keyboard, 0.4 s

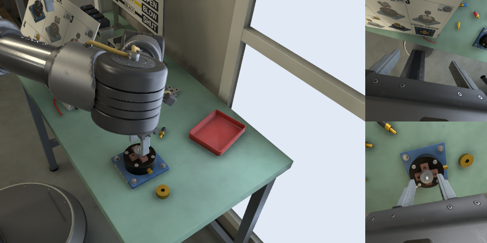R -72 659 587, 0 100 -1, 60 -1 -80, 48. L -353 399 858, 0 100 0, 63 0 -78, 110. Camera 749, 5 70 72, 100 -7 0

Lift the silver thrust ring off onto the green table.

R> d1 f16
